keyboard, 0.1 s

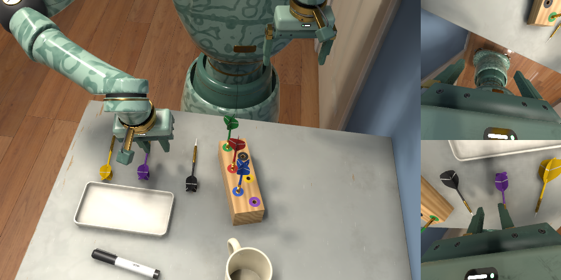R -94 762 561, 17 97 19, -99 17 4, 32. L 200 636 711, 0 100 0, -100 0 -5, 110. Camera 818, 2 80 61, 100 -3 0

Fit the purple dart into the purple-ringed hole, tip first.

R> a5 r1 i4 j1
